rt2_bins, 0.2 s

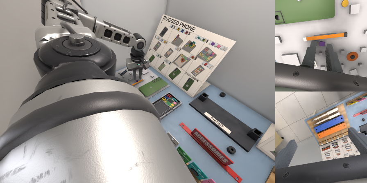R 273 -296 521, 0 0 -100, 0 100 0, 110. L 275 540 41, 0 0 -100, -99 13 0, 21. Base. Head 66 49. Camera 71 72 504, 26 60 -76, 92 -40 0

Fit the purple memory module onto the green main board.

0 128 128 128 128 128 128 0 126 132 126 130 129 134 206 128 128 128 128 128
